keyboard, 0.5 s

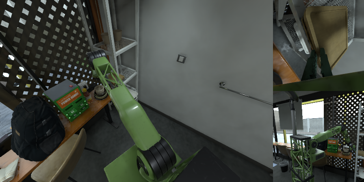R -357 900 1086, 39 75 54, 43 -66 62, 12. Base. Camera 989, 0 71 71, 100 0 0

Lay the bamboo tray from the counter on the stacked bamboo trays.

> f6 x12
